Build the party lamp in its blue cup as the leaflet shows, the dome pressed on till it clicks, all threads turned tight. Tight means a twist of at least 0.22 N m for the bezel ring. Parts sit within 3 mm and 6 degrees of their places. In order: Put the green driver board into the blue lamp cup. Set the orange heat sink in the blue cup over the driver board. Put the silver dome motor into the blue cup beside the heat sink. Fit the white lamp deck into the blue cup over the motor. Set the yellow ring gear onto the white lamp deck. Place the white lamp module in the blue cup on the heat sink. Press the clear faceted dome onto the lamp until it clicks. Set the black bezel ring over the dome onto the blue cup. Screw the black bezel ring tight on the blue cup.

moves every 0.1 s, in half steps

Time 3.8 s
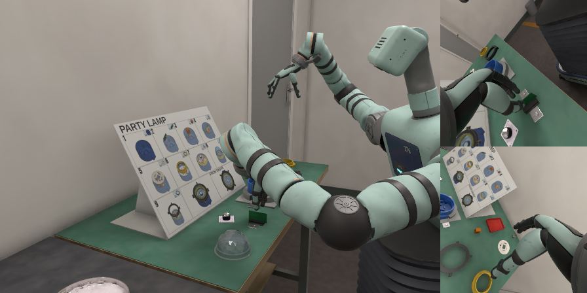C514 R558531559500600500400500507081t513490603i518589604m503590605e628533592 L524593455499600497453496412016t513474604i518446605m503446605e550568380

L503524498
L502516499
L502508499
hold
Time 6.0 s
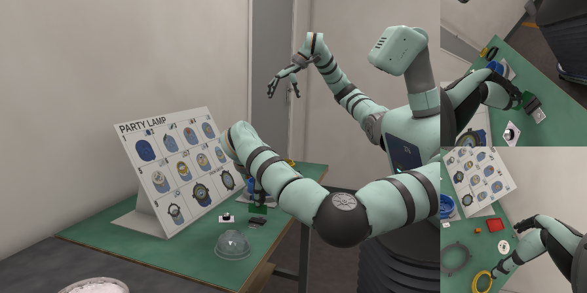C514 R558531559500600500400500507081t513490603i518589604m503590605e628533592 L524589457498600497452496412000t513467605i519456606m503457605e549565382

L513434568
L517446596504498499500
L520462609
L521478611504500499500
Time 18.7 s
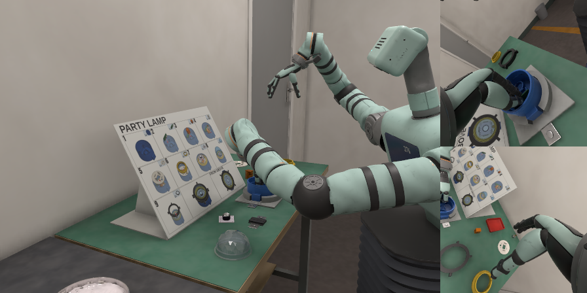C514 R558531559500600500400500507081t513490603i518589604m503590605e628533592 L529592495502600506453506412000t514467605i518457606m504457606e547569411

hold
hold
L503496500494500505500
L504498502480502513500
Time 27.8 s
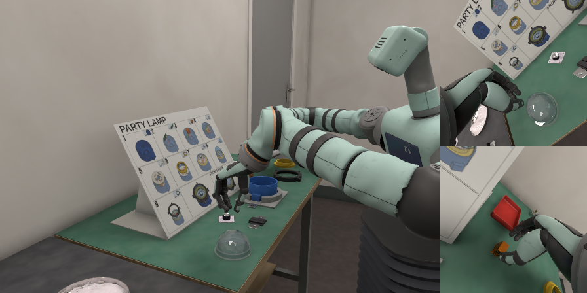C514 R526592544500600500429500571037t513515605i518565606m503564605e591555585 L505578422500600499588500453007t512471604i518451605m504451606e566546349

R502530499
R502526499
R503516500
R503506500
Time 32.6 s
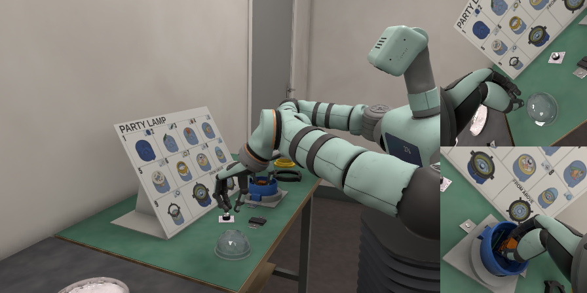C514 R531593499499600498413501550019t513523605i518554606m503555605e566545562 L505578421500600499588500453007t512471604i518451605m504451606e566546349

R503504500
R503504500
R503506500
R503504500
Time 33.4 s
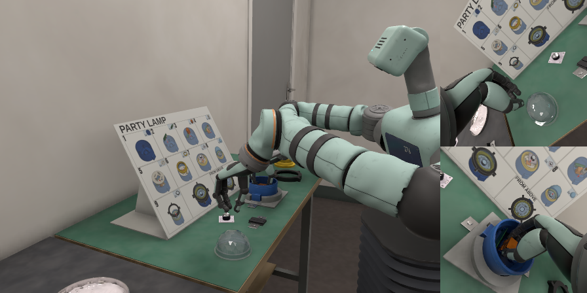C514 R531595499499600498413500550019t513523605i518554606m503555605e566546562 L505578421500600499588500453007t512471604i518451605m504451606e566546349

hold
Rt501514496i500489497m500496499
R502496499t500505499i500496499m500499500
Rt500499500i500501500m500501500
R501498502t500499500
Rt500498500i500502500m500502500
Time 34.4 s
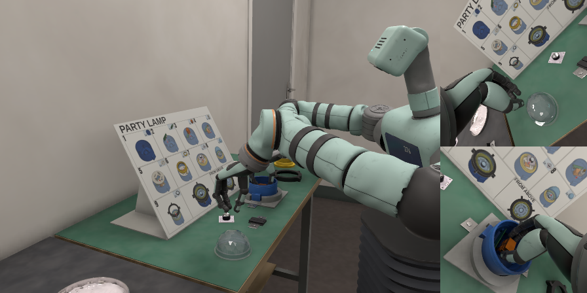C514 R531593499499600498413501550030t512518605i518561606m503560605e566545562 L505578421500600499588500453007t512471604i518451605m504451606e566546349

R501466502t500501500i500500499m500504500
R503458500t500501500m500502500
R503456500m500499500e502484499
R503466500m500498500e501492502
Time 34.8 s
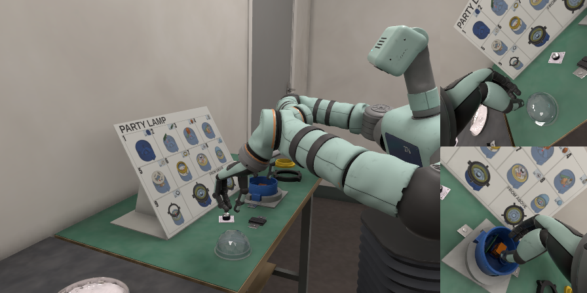C514 R531585499499600497413501550030t513519605i518560605m503562605e567540562 L505578421500600499588500453007t512471604i518451605m504451606e566546349

R502478499
R502488499
hold
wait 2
Rt500497501i499504501m500496498
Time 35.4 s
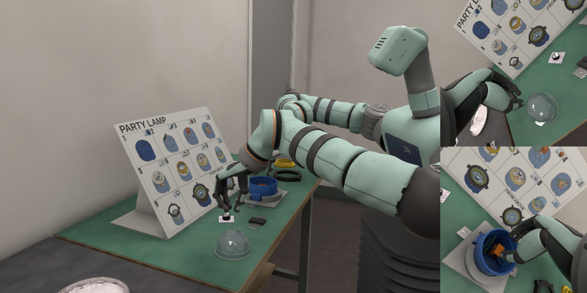C514 R531584499499600498413501550029t513519605i518560605m503561605e567539562 L505578421500600499588500453007t512471604i518451605m504451606e566546349

Rt500488502i498514502m501486489
Rt500478500i496523500m501477473
Rt500476498i496523497m501481465
Rt500482497m501492472
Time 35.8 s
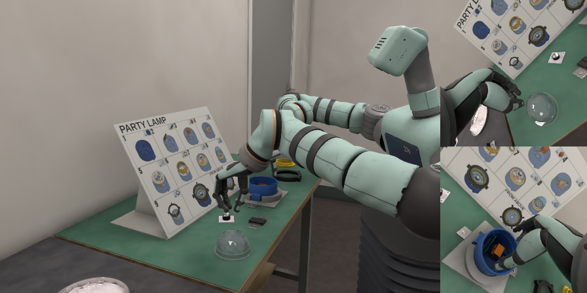C514 R531584499499600498413501550052t512496605i514585605m504537574e567539562 L505578421500600499588500453007t512471604i518451605m504451606e566546349

Rm501498486
Rm501499495
Rm500499496
Rm500500497
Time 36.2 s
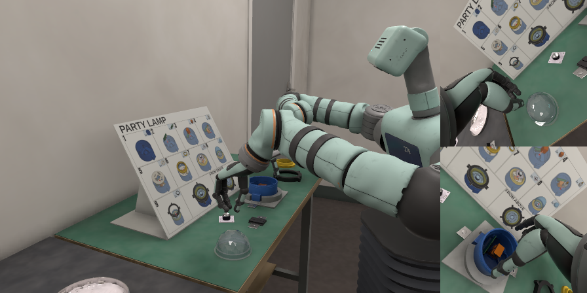C514 R531584499499600498413501550060t512490603i513589604m505536563e567539562 L505578421500600499588500453007t512471604i518451605m504451606e566546349

hold
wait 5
R501494502t501502501i500499501
R502478503t500510501i499488502
R501462507t500516501i499483501
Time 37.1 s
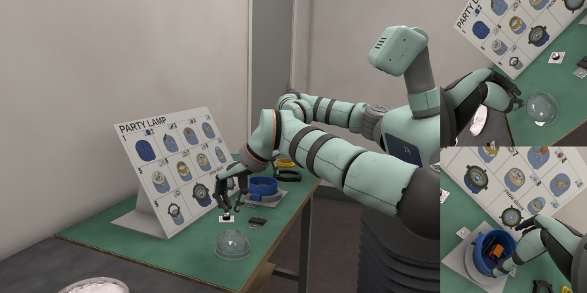C514 R531582499499600498413501550057t513492604i513586605m505537563e567537562 L505578421500600499588500453007t512471604i518451605m504451606e566546349

R493448526t500511501
R483440549t500508500i500490500
R473446575
R463460595t500502498i500494500
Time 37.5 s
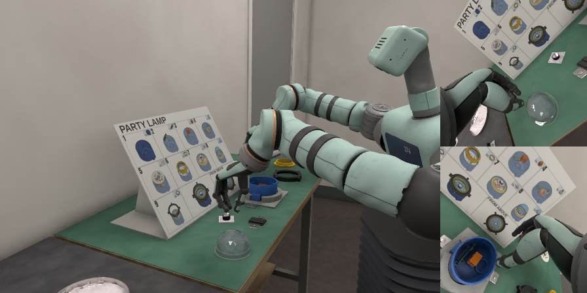C514 R527571509500600497413501550035t513505605i512569605m505537563e574534569 L505578421500600499588500453007t512471604i518451605m504451606e566546349

R459474606t500506499i500495500e547532552
R457486610t500510500i500495500
R457494610503496500500t501504500i501495500
R459498609504490499500t500501500i500498500
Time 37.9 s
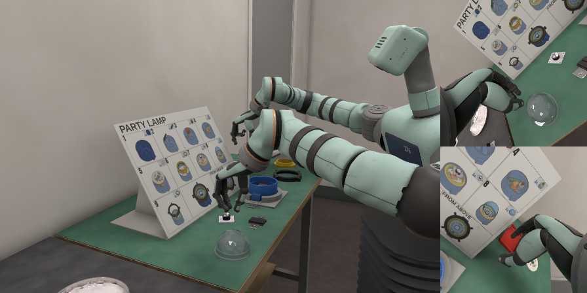C514 R517567534500600497413502549025t513513605i513563605m505536562e585539580 L505578422500600499588500453007t512471604i518451605m504451606e566546349

R458502608510480497500t500503500
R456506606516468495500t500506499i500494499m500500499
R458512605522460495500t500502500i500501500m500501500
R458516605523456497500t500501500m500500501
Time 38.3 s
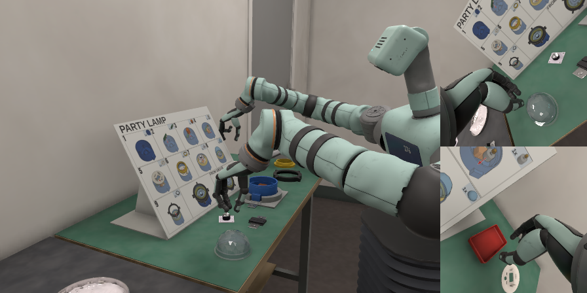C514 R508569558504600509404502528020t513516604i513560605m505537562e591544584 L505578422500600499588500453007t512471604i518451605m504451606e566546349

R459520603524452499500m500500501
R460526601526452500500i500501500
R460534598525454503500
R464544593524456504500
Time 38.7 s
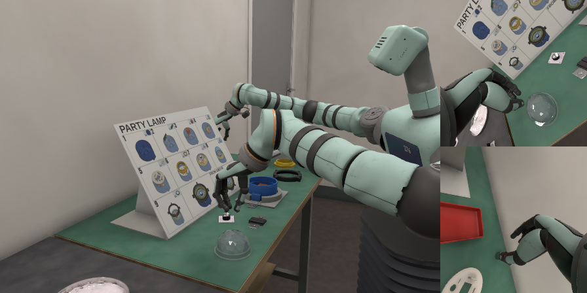C514 R498575581499596527400501493022t513515604i513563605m505537563e592550585 L505578422500600499588500453007t512471604i518451605m504451606e566546349

R470550578521464504500
R476550560515474503500
R484540538509484505500
R492530519505490503500
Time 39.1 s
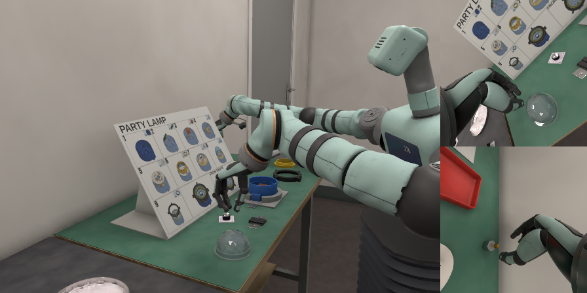C514 R492586596491593536404501473022t513515604i513563605m505537563e591556584 L505578422500600499588500453007t512471604i518451605m504451606e566546349

R498514507
hold
hold
hold
hold
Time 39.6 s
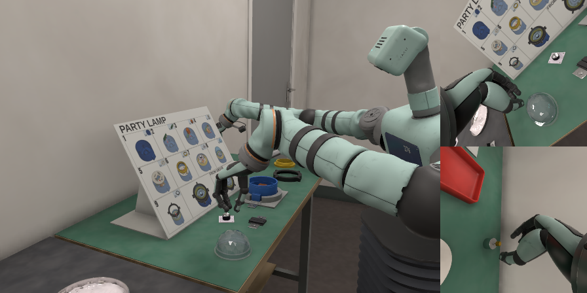C514 R492588598489592537404501471022t513515604i513563605m505537563e590558584 L505578422500600499588500453007t512471604i518451605m504451606e566546349

hold
R502496496
hold
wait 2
R502506499
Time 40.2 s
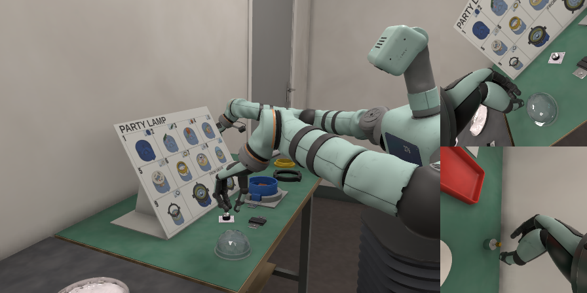C514 R492588597489592537404501471022t513515604i513563605m505537563e590558584 L505578422500600499588500453007t512471604i518451605m504451606e566546349

R502518499
R503528500
R503532500501500502500
R503530498
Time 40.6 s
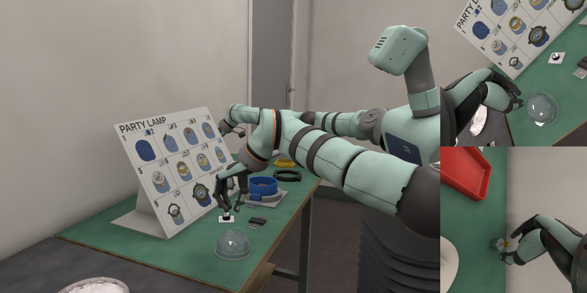C514 R492594598489592537404500471022t513515604i513563605m505537563e591560584 L505578422500600499588499453007t512471604i518451605m504451606e566546349

R503524498
R502516499
R502506499
R503500498
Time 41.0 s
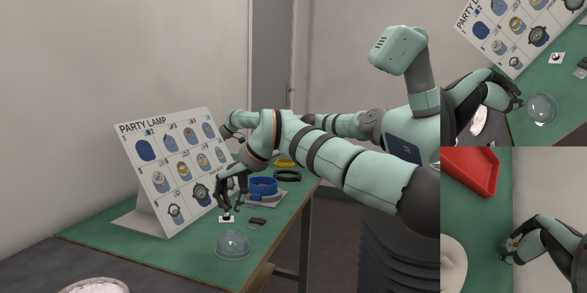C514 R492599598489592537404500471022t513515604i513563605m505537563e591562584 L505578422500600499588500453007t512471604i518451605m504451606e566546349

hold
hold
R502496499t500503500i500497500
R502498499t500505500i500495500
Rt500505500
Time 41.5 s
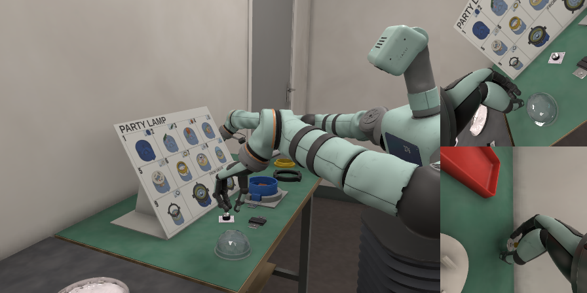C514 R492599597489592537404500471019t513518605i513561605m505537563e591563584 L505578422500600499588500453007t512471604i518451605m504451606e566546349

R503496498t500505500i500495500
Rt500504500i500495500
Rt500504500i500495500
Rt500499500i500495500
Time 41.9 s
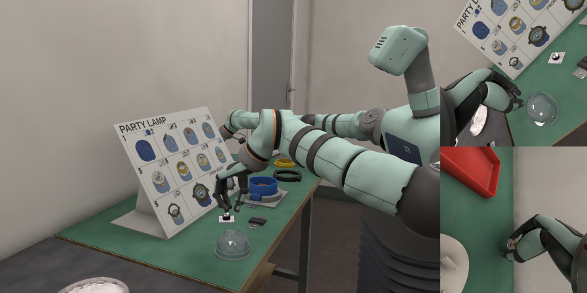C514 R492599597489592537404500471012t513522605i513556606m505537563e591563584 L505578422500600499588500453007t512471604i518451605m504451606e566546349

R502494499t500503499i500497499m500500499
R502478499t500509497i501492497m500500498
R505456496500502500500t501516496i502488496m500500497
R510432484500506500500t501515496i502487496
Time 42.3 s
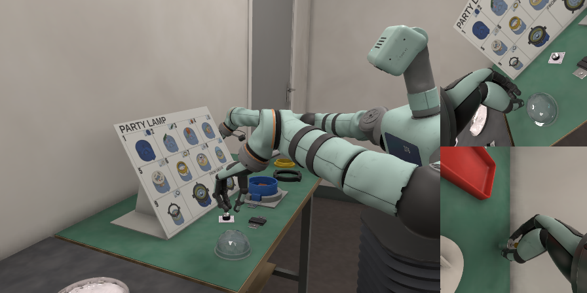C514 R492595597489592537404500472010t513523604i513554605m505537561e591561584 L505578422500600499588499453007t512471604i518451605m504451606e566546349

R516418469500510500500i502486496m500500497
R527414443500516500500
R538420419500520500500m500500497
R546436403500522500500t501514496
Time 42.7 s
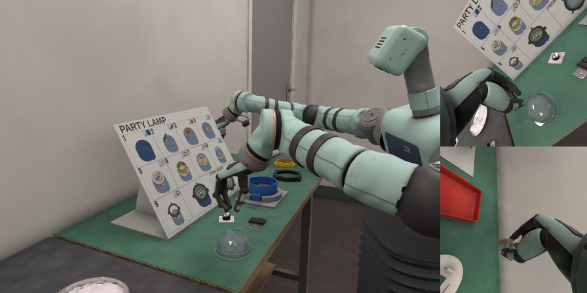C514 R497578585493592539402500482010t513523604i513554605m505537558e594552586 L505578422500600499588499453007t512471604i518451605m504451606e566546349

R549452395499524498500
R553464389499526498500m500500497
R553472387499528498500
R552478385499530498500
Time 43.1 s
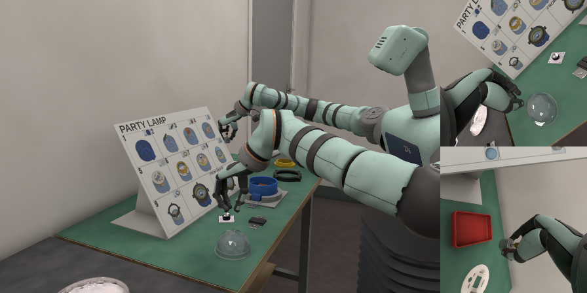C514 R508570562500592539400499502010t513523604i513554605m505537555e591547585 L505578422500600499588499453007t512471604i518451605m504451606e566546349

R553484384499530498500m500501498
R553488384499528498500
R553492384500528497500
R552498382500526497500
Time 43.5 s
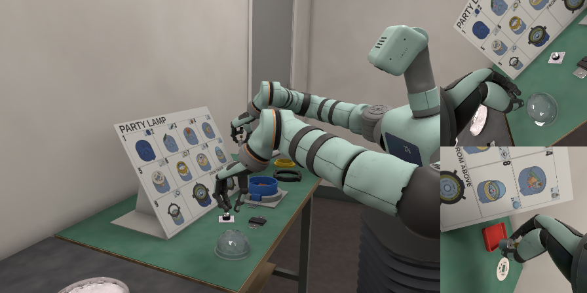C514 R520568537509592538403500524010t513523604i513554605m505538553e580539576 L505578422500600499588499453007t512471604i518451605m504451606e566546349

R552504382499526498500
R555516385499524498500e449412410
R552530395499522498500e457414401 Le495504504
R541546419499518498500e466444412
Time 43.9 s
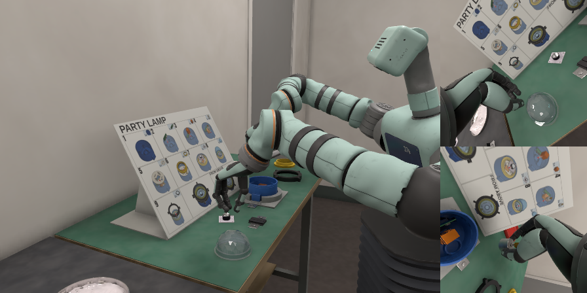C514 R531573512515592536409499540010t513523604i513554605m505538553e569521557 L505578421500600499588499453007t512471604i518451605m504451606e566546349

R526556446499512498500
R515550473499506498500
R508538494
R504520502
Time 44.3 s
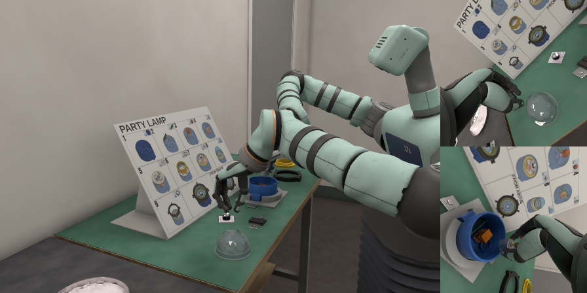C514 R534584505518592535411500546010t513523604i513554605m505538553e565520548 L505578421500600499588499453007t512471604i518451605m504451606e566546350

hold
hold
hold
hold
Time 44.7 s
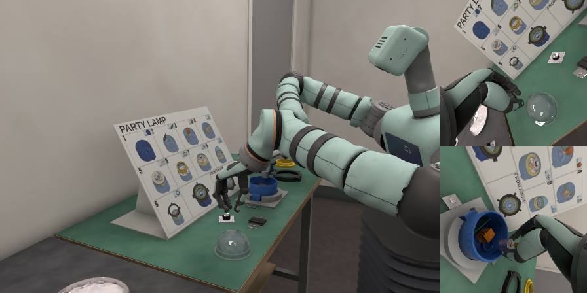C514 R534585505518592535411500546010t513523604i513554605m505538553e564521548 L505578421500600499588500453007t512471604i518451605m504451606e566546349

hold
R501498502
R501498504
hold
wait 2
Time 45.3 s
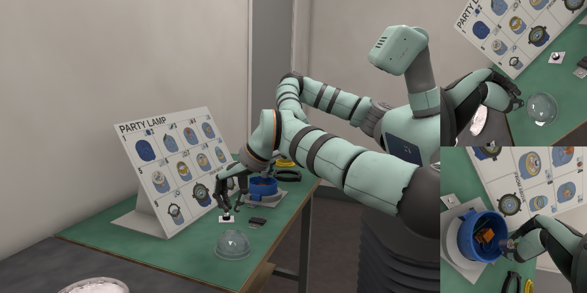C514 R534585505518592535411500546010t513523604i513554605m505538553e564521549 L505578421500600499588500453007t512471604i518451605m504451606e566546349

R502508499497502500500
R500520497496502501500
R500526497
R503528500497500500500
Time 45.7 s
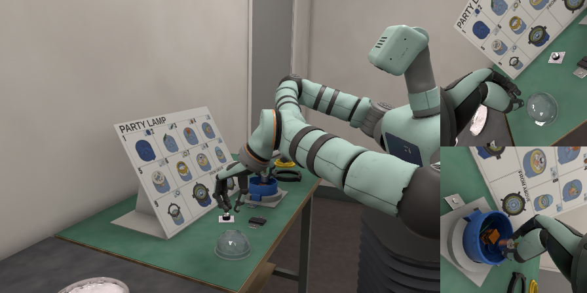C514 R534589505518593533411501547010t513523604i513554605m505538553e563524548 L505578421500600499588500453007t512471604i518451605m504451606e566546349

R504526505
R504518505
hold
hold
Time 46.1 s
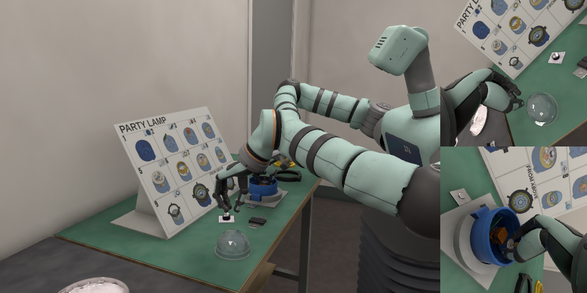C514 R534594505519593532412502547010t513523604i513554605m505538553e562527549 L505578421500600499588500453007t512471604i518451605m504451606e566546349

R503498500
hold
hold
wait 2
R501500502
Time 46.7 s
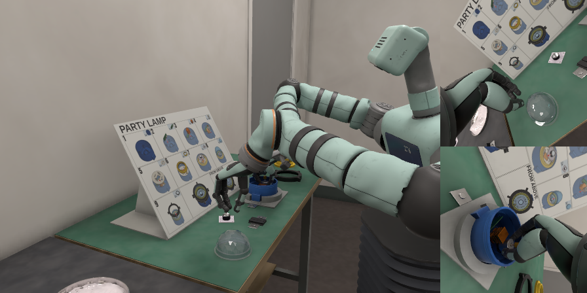C514 R534594505519593532412502547010t513523604i513554605m505538553e562527549 L505578421500600499588500453007t512471604i518451605m504451606e566546349

R501504502501500502500
R503504500
R503504500
R501506502
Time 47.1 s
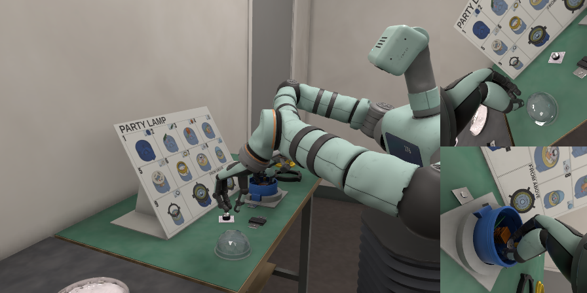C514 R534595505518593533411501547010t513523604i513554605m505538553e562528549 L505578421500600499588500453007t512471604i518451605m504451606e566546349

R501506502
R503504500
R503502500
R501500502
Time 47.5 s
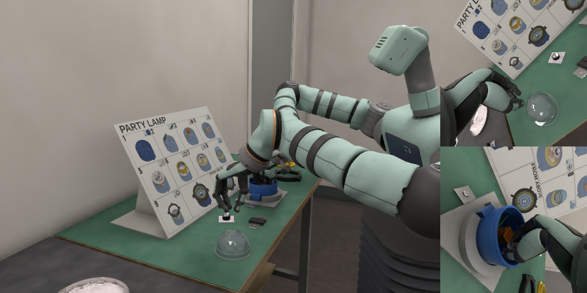C514 R534597505518593533411501547010t513523604i513554605m505538553e562529548 L505578421500600499588500453007t512471604i518451605m504451606e566546349

R501500502
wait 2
Rt500507498i501493498
R502498503t501500500i500500501
Rt500499500i500501500
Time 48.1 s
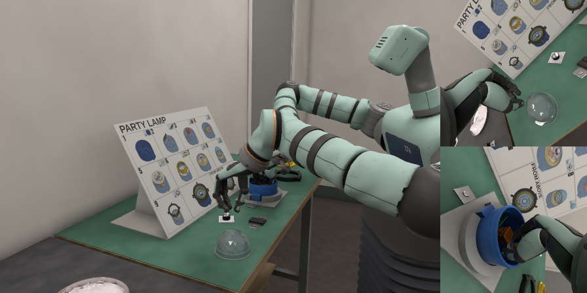C514 R534597505518593533411501547011t513522604i513554605m505538553e562529549 L505578421500600499588500453007t512471604i518451605m504451606e566546349

R503498500t500499500i500502500
R502498499t500498500i500502499
Rt500498500i500503500e497512502
R502494499t500497500i500503500
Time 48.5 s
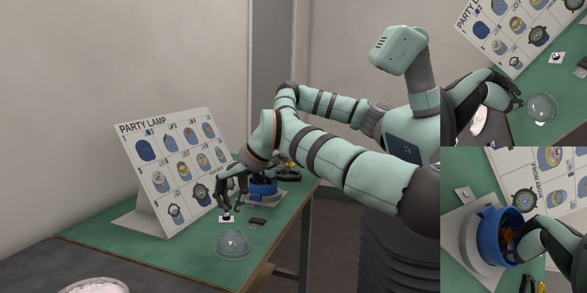C514 R534597505518593533412501547015t513520604i513557605m505538553e561529549 L505578421500600499588500453007t512471604i518451605m504451606e566546349

R500486497i500503500
R499474496t500499500
R499466496i500502500
R499458496i500501500m500499504
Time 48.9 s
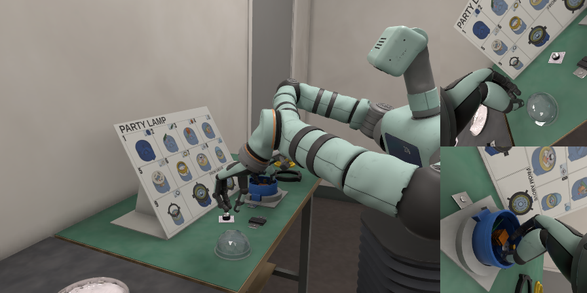C514 R533592504518593533411501547018t513518604i513560605m505538553e562526548 L505578421500600499588500453007t512471604i518451605m504451606e566546349

R501456494m500498506
R499466496m500499507
R500478497m500500505
R502488499m500501504
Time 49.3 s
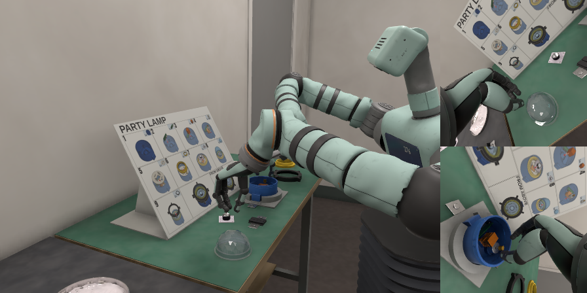C514 R533585503518593533411501547017t513518604i513560605m506536560e564521547 L505578421500600499588500453007t512471604i518451605m504451606e566546349

Rm500500502
hold
hold
R503492500 L503490500
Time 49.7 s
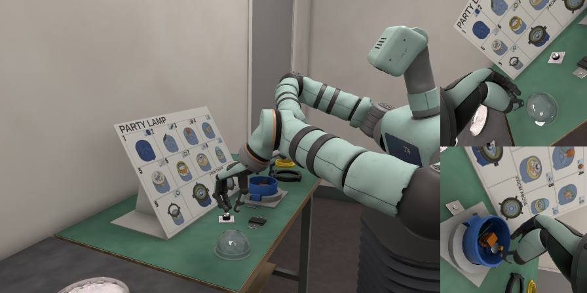C514 R533585503518593533412501547017t513518604i513560605m506536562e564521547 L505578421500600499588500453007t512471604i518451605m504451606e566546349

R504478502e513460487 L504476502501500502500e501490504
R504460502m500500501e525424477 L506458501e506474508
R507446499500500503500e529414475 L507444499500500503500e509458511
R507444499e527420476 L506444501e509454511
